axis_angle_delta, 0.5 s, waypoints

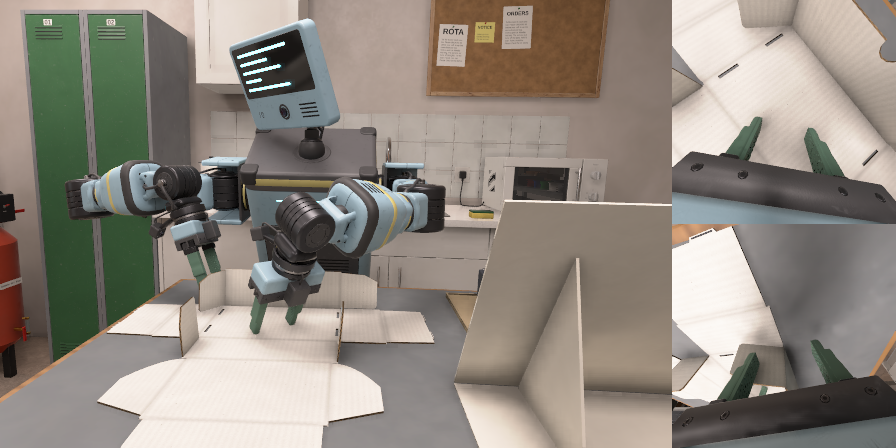R 451 -167 51, 13 35 -93, -99 0 -14, 72. L 571 -16 18, -34 -30 -89, -65 76 0, 60. Base. Camera 1279 123 300, -99 -5 -15, -5 100 2

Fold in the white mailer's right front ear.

right position: 0.4 6.9 0.1; rotation: -0.30 0.92 0.24 0.5; gripper: 3.3
left position: -0.2 0.0 -1.2; rotation: 0.19 0.14 -0.97 0.5; gripper: 6.0
base: 0.0 0.0 0.0
